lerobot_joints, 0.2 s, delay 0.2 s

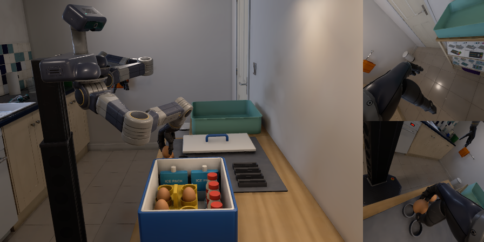R joints 53 75 -95 101 109 -75 -72, 363 -119 115, 1 0 -100, -43 90 0, 35, tips 15 21 124, 24 72 126, 6 71 125, -10 40 58, -21 40 53. L joints 42 98 80 99 -62 -102 -90, 162 628 273, 0 0 -100, -71 -71 0, 96, tips 15 12 123, 21 -106 124, 4 -106 125, -13 -107 122, -28 -104 102. Torso joints 640. Base. Camera 236 -1447 612, 14 95 -27, 99 -16 -4
{"right_j1.pos": 53.2, "right_j2.pos": 75.2, "right_j3.pos": -94.5, "right_j4.pos": 101.1, "right_j5.pos": 109.4, "right_j6.pos": -74.8, "right_j7.pos": -72.4, "right_grip.pos": 37, "right_thumb_x.pos": 14.9, "right_thumb_y.pos": 20.7, "right_thumb_z.pos": 124.3, "right_index_x.pos": 23.8, "right_index_y.pos": 71.5, "right_index_z.pos": 125.8, "right_middle_x.pos": 5.8, "right_middle_y.pos": 70.6, "right_middle_z.pos": 125.2, "right_ring_x.pos": -9.5, "right_ring_y.pos": 40.2, "right_ring_z.pos": 58.4, "right_little_x.pos": -21.1, "right_little_y.pos": 39.9, "right_little_z.pos": 53.1, "left_j1.pos": 41.7, "left_j2.pos": 97.6, "left_j3.pos": 79.5, "left_j4.pos": 99.3, "left_j5.pos": -61.8, "left_j6.pos": -101.8, "left_j7.pos": -90.3, "left_grip.pos": 100, "left_thumb_x.pos": 15.1, "left_thumb_y.pos": 12.0, "left_thumb_z.pos": 123.1, "left_index_x.pos": 21.1, "left_index_y.pos": -105.7, "left_index_z.pos": 124.2, "left_middle_x.pos": 4.0, "left_middle_y.pos": -106.2, "left_middle_z.pos": 125.3, "left_ring_x.pos": -12.5, "left_ring_y.pos": -106.9, "left_ring_z.pos": 121.6, "left_little_x.pos": -28.1, "left_little_y.pos": -104.4, "left_little_z.pos": 102.2, "t1.pos": 640.1, "forward.pos": 0.0, "left.pos": 0.0, "turn_left.pos": 0.0}

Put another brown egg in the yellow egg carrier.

{"right_j1.pos": 52.0, "right_j2.pos": 84.3, "right_j3.pos": -83.5, "right_j4.pos": 102.9, "right_j5.pos": 119.3, "right_j6.pos": -81.5, "right_j7.pos": -65.9, "right_grip.pos": 21, "right_thumb_x.pos": 15.9, "right_thumb_y.pos": 33.7, "right_thumb_z.pos": 121.3, "right_index_x.pos": 22.7, "right_index_y.pos": 63.5, "right_index_z.pos": 123.8, "right_middle_x.pos": 5.8, "right_middle_y.pos": 65.6, "right_middle_z.pos": 124.2, "right_ring_x.pos": -10.5, "right_ring_y.pos": 41.9, "right_ring_z.pos": 56.2, "right_little_x.pos": -21.1, "right_little_y.pos": 41.0, "right_little_z.pos": 51.3, "left_j1.pos": 41.7, "left_j2.pos": 97.8, "left_j3.pos": 79.3, "left_j4.pos": 99.2, "left_j5.pos": -62.0, "left_j6.pos": -102.0, "left_j7.pos": -90.2, "left_grip.pos": 100, "left_thumb_x.pos": 15.1, "left_thumb_y.pos": 12.0, "left_thumb_z.pos": 123.1, "left_index_x.pos": 21.1, "left_index_y.pos": -105.7, "left_index_z.pos": 124.2, "left_middle_x.pos": 4.0, "left_middle_y.pos": -106.2, "left_middle_z.pos": 125.3, "left_ring_x.pos": -12.5, "left_ring_y.pos": -106.9, "left_ring_z.pos": 121.6, "left_little_x.pos": -28.1, "left_little_y.pos": -104.4, "left_little_z.pos": 102.2, "t1.pos": 638.4, "forward.pos": 0.1, "left.pos": 0.2, "turn_left.pos": 0.0}
